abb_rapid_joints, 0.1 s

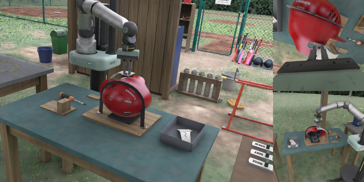R joints -33 56 51 70 -42 72 -121, 373 548 252, 0 1 -100, 40 -92 -1, 15. Torso joints 537. Base. Camera 1495 1186 656, -83 -42 -37, -48 87 8
MoveAbsJ [-32.6,56.3,50.8,70.1,-42.5,71.8,-121.3], vmax, fine, tool0;
g_MoveTo 14.9;
Set_torso [537.4];
Set_base [0.0,0.0,0.0];

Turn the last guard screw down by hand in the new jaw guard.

MoveAbsJ [-30.8,58.1,55.1,70.1,-46.2,73.6,-146.1], vmax, fine, tool0;
Set_base [0.0,0.1,0.0];
